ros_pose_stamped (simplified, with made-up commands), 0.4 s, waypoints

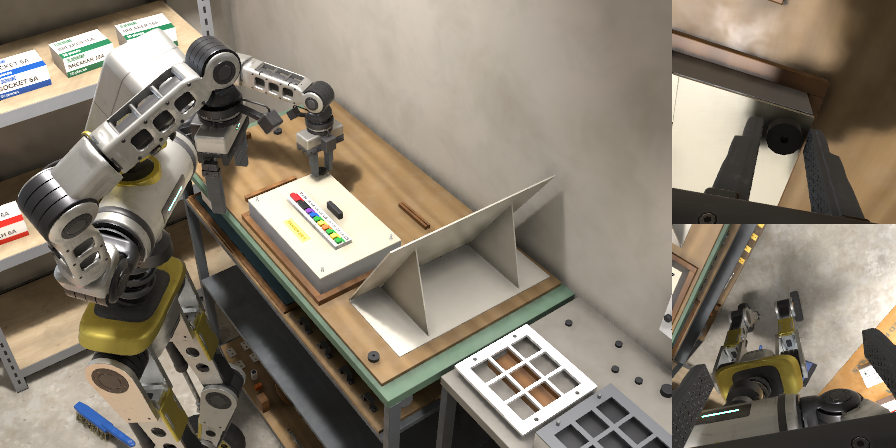R 297 -167 533, 0 0 -100, 0 -100 0, 110. L 296 456 95, 0 0 -100, 66 75 0, 31. Base. Camera 664 -1083 1281, -16 74 -66, 98 19 -3
right_pose: {position: {x: 0.2975, y: -0.1670, z: 0.5328}, orientation: {x: -1.000, y: 0.000, z: 0.000, w: 0.000}}
right_gripper: {position: 0.1100}
left_pose: {position: {x: 0.2959, y: 0.4559, z: 0.0950}, orientation: {x: 0.350, y: 0.937, z: -0.002, w: 0.001}}
left_gripper: {position: 0.0313}
base: {forward: 0.0000, left: 0.0000, turn_left: 0.000}

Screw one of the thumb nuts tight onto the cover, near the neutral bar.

right_pose: {position: {x: 0.2977, y: -0.1669, z: 0.5327}, orientation: {x: -1.000, y: 0.000, z: 0.000, w: 0.001}}
left_pose: {position: {x: 0.2953, y: 0.4557, z: 0.0950}, orientation: {x: 0.610, y: 0.792, z: 0.003, w: 0.003}}
left_gripper: {position: 0.0183}
